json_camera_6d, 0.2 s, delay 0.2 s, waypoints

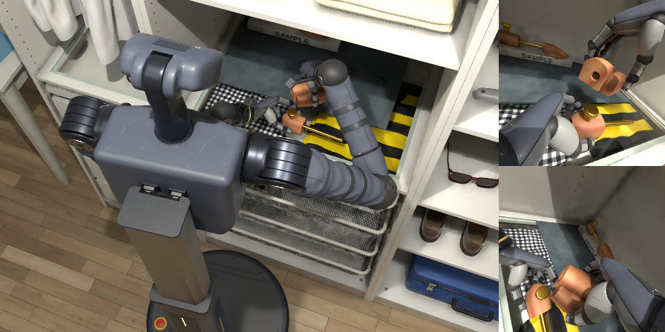R 171 -215 1671, 4 49 87, -25 -84 49, 73, tips 15 1 125, 21 90 125, 4 90 125, -12 89 121, -28 87 109. L 126 -131 1744, 80 53 30, -37 81 -45, 46, tips 16 -16 124, 25 -76 125, 7 -78 125, -10 -43 56, -22 -42 51. Base. Camera 2424, -4 -50 -86
{"right": {"position": [0.171, -0.215, 1.671], "rotation": [-0.968, 0.235, -0.090, -0.248, -0.838, 0.486], "gripper": 0.073, "thumb": [0.015, 0.001, 0.125], "index": [0.021, 0.090, 0.125], "middle": [0.004, 0.090, 0.125], "ring": [-0.012, 0.089, 0.121], "little": [-0.028, 0.087, 0.109]}, "left": {"position": [0.126, -0.131, 1.744], "rotation": [0.481, -0.245, -0.842, -0.369, 0.814, -0.448], "gripper": 0.046, "thumb": [0.016, -0.016, 0.124], "index": [0.025, -0.076, 0.125], "middle": [0.007, -0.078, 0.125], "ring": [-0.010, -0.043, 0.056], "little": [-0.022, -0.042, 0.051]}, "base": [0.000, 0.000, 0.000]}

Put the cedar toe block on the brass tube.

{"right": {"position": [0.214, -0.186, 1.654], "rotation": [-0.997, 0.077, -0.001, -0.067, -0.863, 0.501], "gripper": 0.059, "thumb": [0.015, 0.030, 0.124], "index": [0.020, 0.074, 0.125], "middle": [0.004, 0.081, 0.124], "ring": [-0.013, 0.084, 0.121], "little": [-0.028, 0.087, 0.109]}, "left": {"position": [0.126, -0.128, 1.748], "rotation": [0.484, -0.248, -0.839, -0.368, 0.813, -0.452], "gripper": 0.031, "thumb": [0.018, -0.054, 0.112], "index": [0.022, -0.056, 0.121], "middle": [0.006, -0.058, 0.119], "ring": [-0.010, -0.043, 0.056], "little": [-0.021, -0.041, 0.051]}, "base": [0.000, 0.000, 0.000]}
